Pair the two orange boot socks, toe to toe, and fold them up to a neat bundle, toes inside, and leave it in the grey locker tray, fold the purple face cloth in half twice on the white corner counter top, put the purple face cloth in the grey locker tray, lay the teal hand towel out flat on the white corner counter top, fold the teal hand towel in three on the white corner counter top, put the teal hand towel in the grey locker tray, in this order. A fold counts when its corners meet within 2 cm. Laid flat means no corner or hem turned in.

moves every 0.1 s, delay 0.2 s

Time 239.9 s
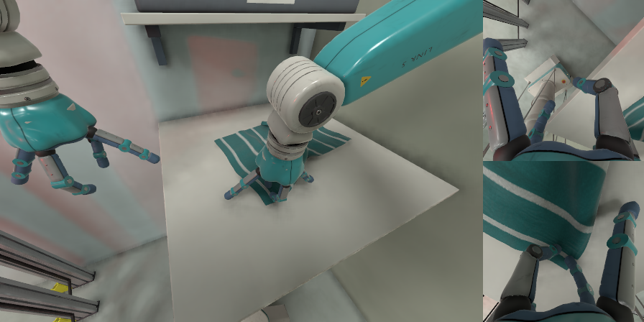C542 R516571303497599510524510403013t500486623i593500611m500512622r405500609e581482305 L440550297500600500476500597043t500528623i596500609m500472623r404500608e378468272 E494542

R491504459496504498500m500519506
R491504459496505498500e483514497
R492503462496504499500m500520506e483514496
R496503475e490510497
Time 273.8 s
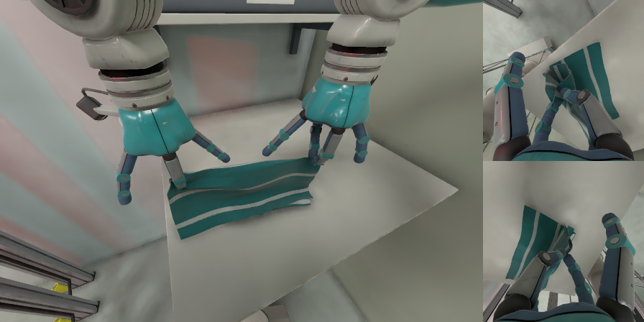C542 R532545303500600501491501400000t500496624i575500622m500509623r417500619e604484298 L476548292500600500449500586000t500503622i575500622m500492622r415500618e408470289 E494542

R501495493
hold
R500499500
hold
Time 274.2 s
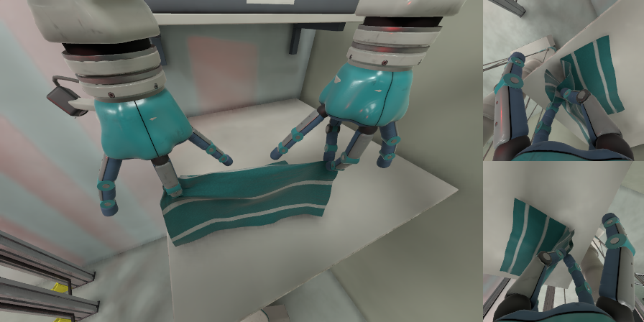C542 R534541296500600500491500400000t500496624i575500622m500509623r417500619e607482297 L477544287500600500449500586000t500503622i575500622m500492622r415500618e408467289 E494542

hold
hold
hold
hold
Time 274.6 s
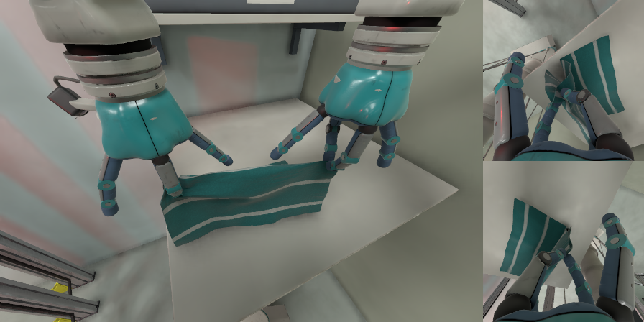C542 R534541296500600500491500400000t500496624i575500622m500509623r417500619e607482297 L477544287500600500449500586000t500503622i575500622m500492622r415500618e408467289 E494542

R497510513 L497509512
R494521526 L494519525
R493526530e489510503 L493523530
R494525528 L493522528
